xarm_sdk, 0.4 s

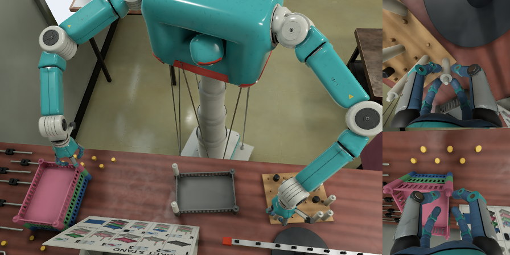R 555 -346 176, 11 -4 -99, 45 89 2, 35, tips 0 -24 123, 24 0 123, 0 24 123, -24 0 123. L 399 433 81, 1 0 -100, 87 49 0, 30, tips 0 22 123, 21 0 123, 0 -22 123, -21 0 123. Base. Camera 788 326 1168, -46 -27 -85, -42 91 -6
right.set_servo_cartesian([554.8, -346.0, 176.2, 179.1, 6.7, 153.2])
right.set_gripper_position(236)
right.move_thumb(0.0, -24.3, 123.3)
right.move_index(24.3, 0.0, 122.9)
right.move_middle(0.0, 24.2, 123.1)
right.move_ring(-24.3, 0.0, 122.9)
left.set_servo_cartesian([399.4, 432.8, 80.9, 179.7, 0.3, 119.2])
left.set_gripper_position(204)
left.move_thumb(0.0, 21.9, 123.0)
left.move_index(21.3, 0.0, 122.6)
left.move_middle(0.0, -21.7, 122.9)
left.move_ring(-21.5, 0.0, 122.8)
base.move(0.0, 0.0, 0.0)

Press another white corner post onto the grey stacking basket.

right.set_servo_cartesian([554.9, -346.1, 176.0, 179.1, 6.7, 153.2])
right.set_gripper_position(235)
right.move_thumb(0.0, -24.4, 123.3)
right.move_index(24.7, 0.0, 123.4)
right.move_middle(0.0, 24.3, 123.3)
right.move_ring(-24.7, 0.0, 123.4)
left.set_servo_cartesian([399.2, 432.7, 81.4, 179.7, 0.3, 119.2])
left.set_gripper_position(21)
left.move_thumb(0.0, 9.4, 120.8)
left.move_index(8.7, 0.0, 119.4)
left.move_middle(0.0, -7.8, 119.9)
left.move_ring(-8.6, 0.0, 119.6)
